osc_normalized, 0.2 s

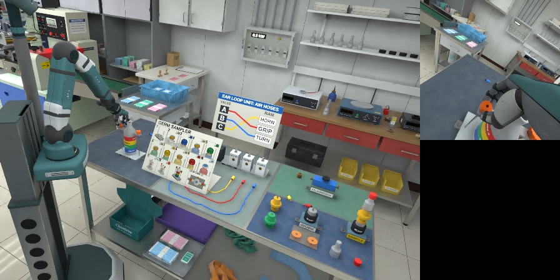R 317 370 1034, -11 14 -98, 78 62 0, 17, tips 12 31 124, 25 63 125, 6 62 124. Base. Camera 335 -1233 1786, 29 83 -47, 95 -29 9

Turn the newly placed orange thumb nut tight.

[-0.003, -0.007, -0.003, 0.196, 0.114, -0.277, 0.95, 0.000, 0.000, 0.000, 0.000, 0.000, 0.000, 0.000, 0.000, 0.000, 0.000, 0.000, 0.000]
